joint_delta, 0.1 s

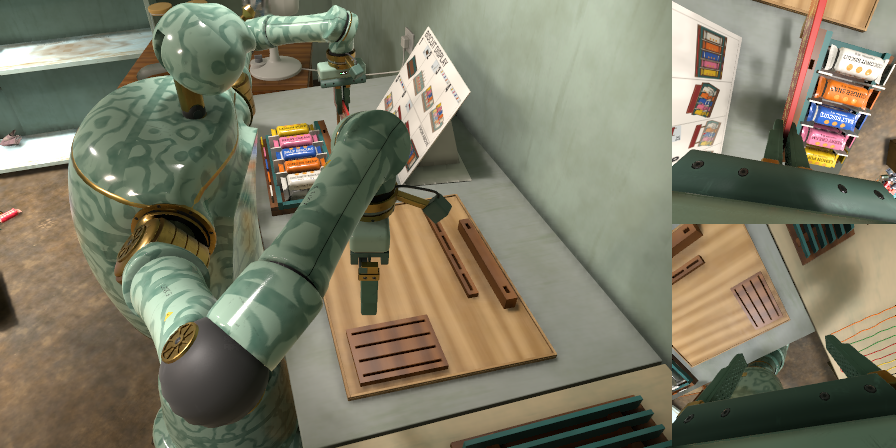R joints 141 57 -98 122 -102 125 -158, 370 -244 314, 0 0 -100, 0 -100 0, 110. L joints 104 100 -78 128 144 -127 -3, 320 443 192, 1 -1 -100, -97 -23 -1, 5. Torso joints 273. Base. Camera 357 -734 838, -4 75 -66, 100 3 -3

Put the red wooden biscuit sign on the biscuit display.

R500499500499499500500500 L538578460517495490441495 B500500500
